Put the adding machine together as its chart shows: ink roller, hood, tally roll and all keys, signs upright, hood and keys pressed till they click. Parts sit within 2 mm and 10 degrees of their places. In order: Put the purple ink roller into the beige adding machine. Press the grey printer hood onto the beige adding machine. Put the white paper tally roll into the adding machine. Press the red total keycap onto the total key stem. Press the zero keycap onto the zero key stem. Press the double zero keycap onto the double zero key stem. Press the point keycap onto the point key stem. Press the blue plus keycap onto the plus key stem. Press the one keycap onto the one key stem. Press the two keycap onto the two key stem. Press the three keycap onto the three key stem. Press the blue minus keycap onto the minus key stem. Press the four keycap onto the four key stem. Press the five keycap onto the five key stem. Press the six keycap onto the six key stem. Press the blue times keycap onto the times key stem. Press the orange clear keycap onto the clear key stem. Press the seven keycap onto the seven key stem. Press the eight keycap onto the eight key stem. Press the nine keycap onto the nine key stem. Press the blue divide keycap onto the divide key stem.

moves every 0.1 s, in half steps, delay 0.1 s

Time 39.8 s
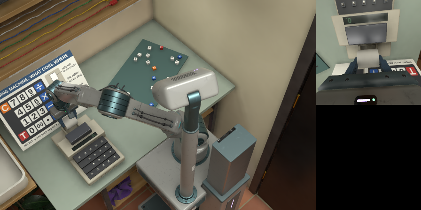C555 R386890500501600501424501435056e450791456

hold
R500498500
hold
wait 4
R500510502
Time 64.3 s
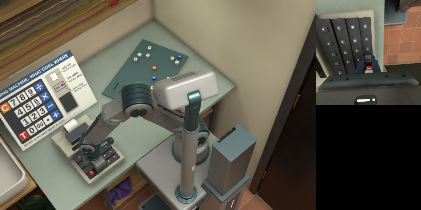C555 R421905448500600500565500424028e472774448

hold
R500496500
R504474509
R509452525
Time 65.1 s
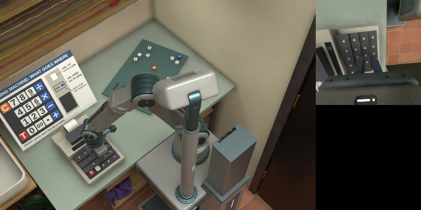C555 R425894464500600500562500421022e482768458

R539502627500528500500
R539504627502534500500e497500537
R539508627502536500500e489504535
R539510627500538500500
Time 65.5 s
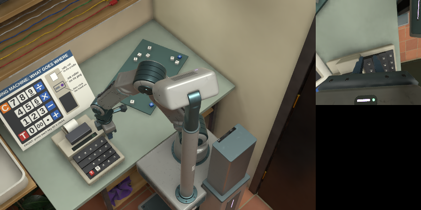C555 R434894491500600500543500410028e482767467

R540512629500542500500
R541512626502544500500
R541516624502544498500
R539516625500544500500
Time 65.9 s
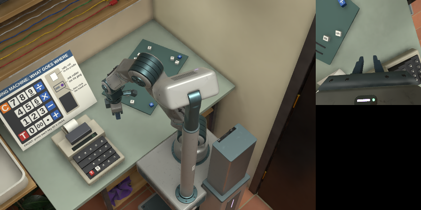C555 R442897518500600500513500401028e477770478

R541516626500546500500e469530561
R541514626502546500500e469534561
R539514625502544500500e472538567
R539512627500542500500e477542572
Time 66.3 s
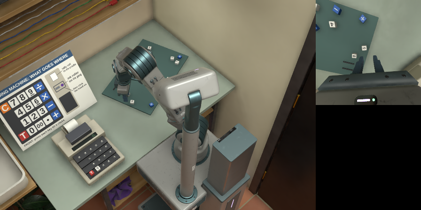C555 R450900545500600500479500402028e471778493

R541510626500540500500
R541510626502540500500
R539508627502536500500
R539508627500532500500
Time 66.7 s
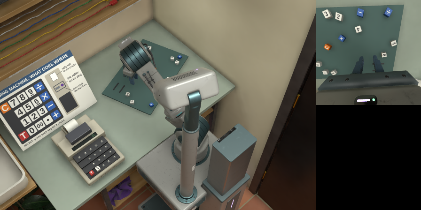C555 R459903573500600500451500413028e468788509

R539506627500528502500
R539506625502524502500e508566580
R539508623502514500500
R533510614
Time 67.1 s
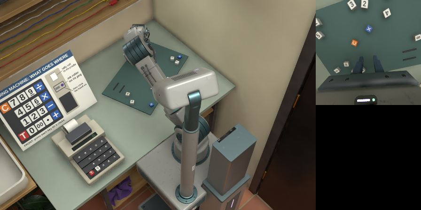C555 R466904597500600499436499423028e469798523

R527516586
R517520556
R507514525
hold
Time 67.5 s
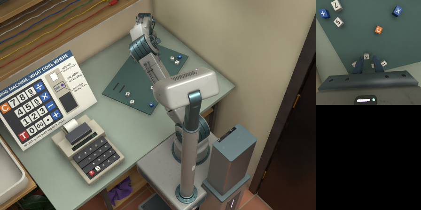C555 R472907616500600499435500424028e474811536

R500498500
hold
hold
hold
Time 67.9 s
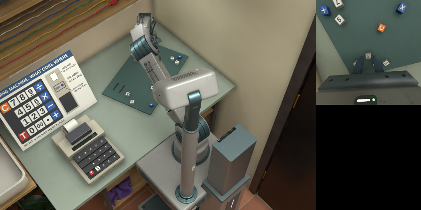C555 R472908617500600500435500424028e474812537

R500512500
R500522500
R500526500
R500520500
R500512500
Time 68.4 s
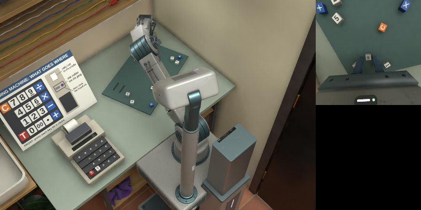C555 R472912617500600500435500424028e474814538

hold
R500502500
R500500500500498500480
hold
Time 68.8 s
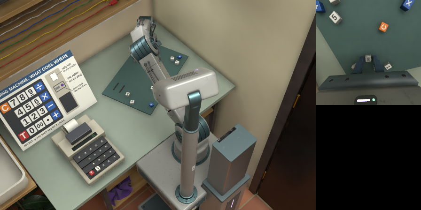C555 R472913617500600500435500424028e474815538

hold
hold
hold
hold
R496476489
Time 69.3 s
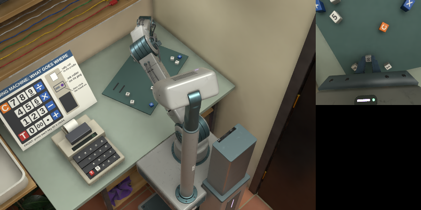C555 R472913617500600500435500424017e474815538

R493454473500498500500
R481448436500490500500e483434444
R473458403500484500500e477422425
R465470383500478500500e479420414
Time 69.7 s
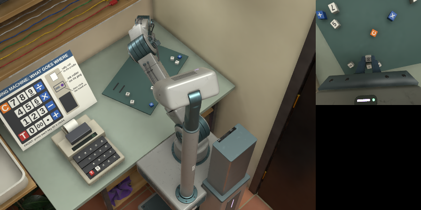C555 R468904604500600501440500420017e471802528

R465482374498474500500
R465488374498472498500
R465488374500470498500
R463488373500468500500
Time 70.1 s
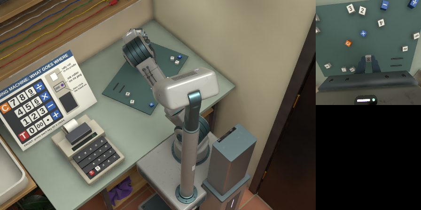C555 R461900578500600501458501409017e470786509

R465488374498466500500
R465488376498464498500e511456422
R463490375498464498500e514460424
R463490375500462500500e520462427
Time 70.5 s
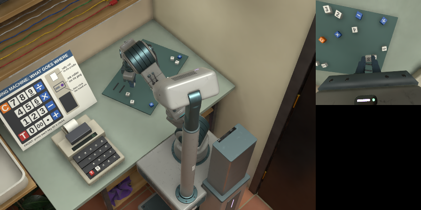C555 R453898551500600500483500401017e474776493

R465488376500462500500
R465488376498462500500
R465488374498462500500
R463488375500462500500
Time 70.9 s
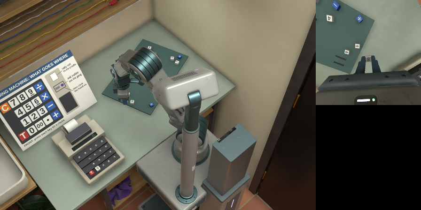C555 R447896527500600500508500400017e478771482

R465488376500464498500
R463490377498464498500
R463488377498466500500
R465488374500468500500
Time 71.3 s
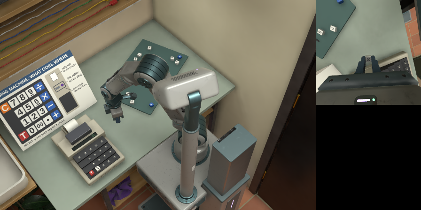C555 R439893501500600500535500406017e484766470

R465488374500468500500e513496455
R463488375498470500500e508498456
R463490377498474500500
R466500380498478500500
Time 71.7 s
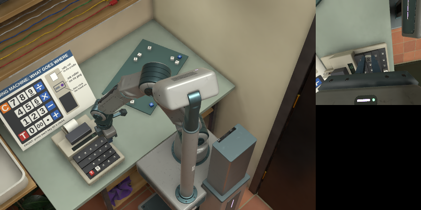C555 R431890470500600500557500418017e487765459

R470514392498482500500
R479530425500488500500
R488536462500494500500
R495524487
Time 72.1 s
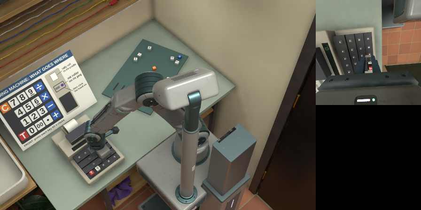C555 R426896453501600501564500424017e481768452

R500508498
hold
hold
R500500500
hold
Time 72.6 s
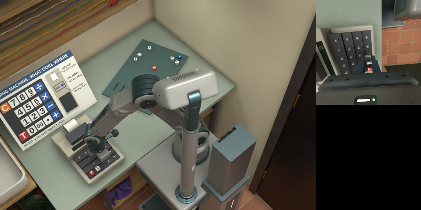C555 R426897453500600500564500423017e481769452

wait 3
R500512500500498500500
R500524500
R498528500
R500524500
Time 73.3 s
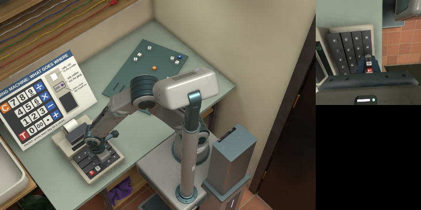C555 R426900453500600500565500424017e477771451

R500518500
R500516500
R500516500
R500514500
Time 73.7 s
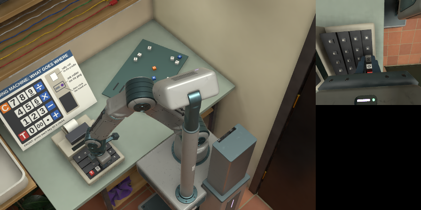C555 R426904453500600500565500424017e474772451

R500514500
R500516500
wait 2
R500508500
R500500500
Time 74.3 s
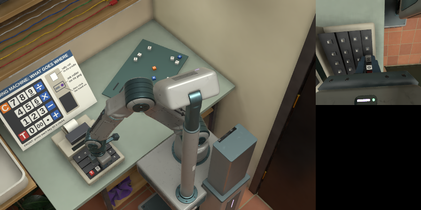C555 R426905453500600500565500424017e474772451

R500498500
hold
hold
R500498500500500500510
R500498500500500500505
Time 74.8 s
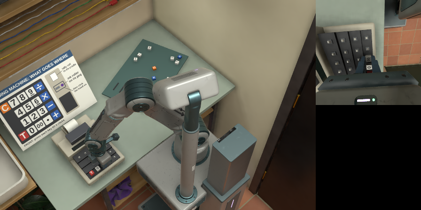C555 R426905453500600500565500424019e474772451

hold
hold
R501486504
R502462512e533482504
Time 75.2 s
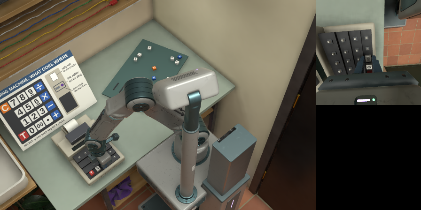C555 R426904453501600500565500424022e475772451

R509446537500506500500e546474515
R519448574500512500500e545472534
R523468606500516500504e531480545
R524490622500520500500e511492545
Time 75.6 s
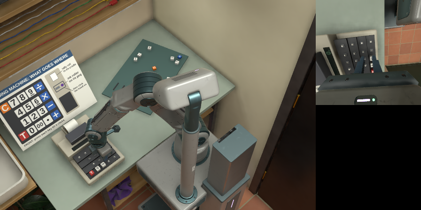C555 R428894464500600500561500420025e484767458

R527504625500524500500e496500544
R527510625500526500500e488502543
R529510627500526500500e482508544
R527510627502528500500
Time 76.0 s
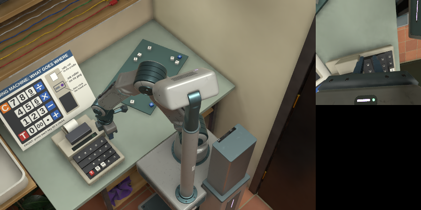C555 R434895491500600499545499411026e482767467

R527510625502530500500
R527510625500530500500
R527510625500530500500
R529510625502532500500
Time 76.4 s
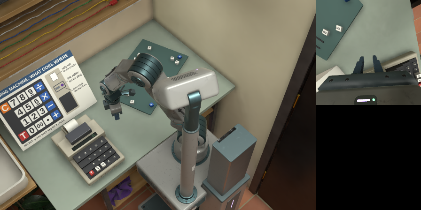C555 R440897518500600499525499403026e477771479

R529510625502534500500
R527510627500534500500e471532561
R527510625500532500500
R527510625502530500500
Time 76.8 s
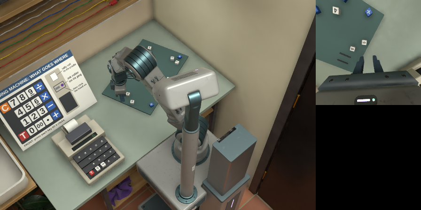C555 R445899545500600499500499400026e471778493

R529508625502530500500
R529508627500530500500
R527510625500530502500
R527510625502528502500e488558574
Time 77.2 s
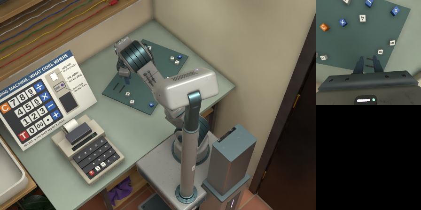C555 R450901568501600499481499402026e469785505

R529510625502526500500
R527510625500524500500
R526512623500522500500
R526514619502518502500
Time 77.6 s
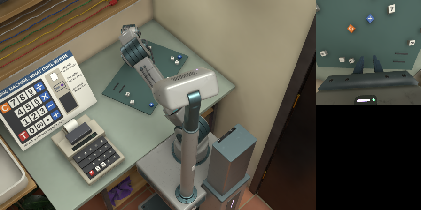C555 R457903599500600499460499408026e469803526

R521518598502512502500
R516520568502508500500
R507518537
R503508514
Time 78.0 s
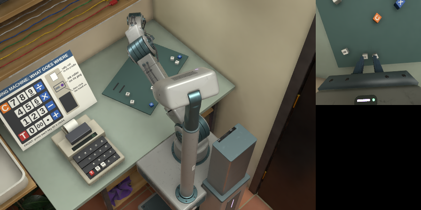C555 R461907617501600500452500412026e472815538

hold
R500498500
hold
hold
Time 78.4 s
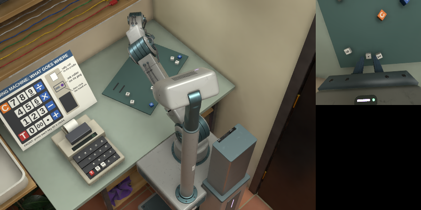C555 R461908618500600500452500412026e472815538

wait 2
R500512500
R500522500
R500526500
R500520500
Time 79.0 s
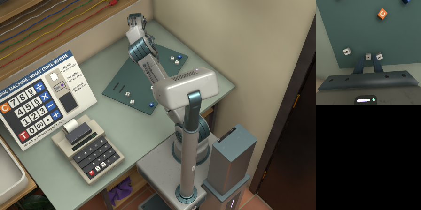C555 R461911618500600500452500412026e472817538

R500512498
R500506500
hold
R500500500
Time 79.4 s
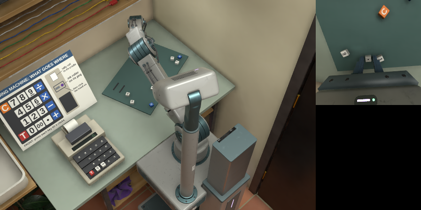C555 R461913618500600500452500412026e472818539

R500498500500500500482
hold
hold
hold
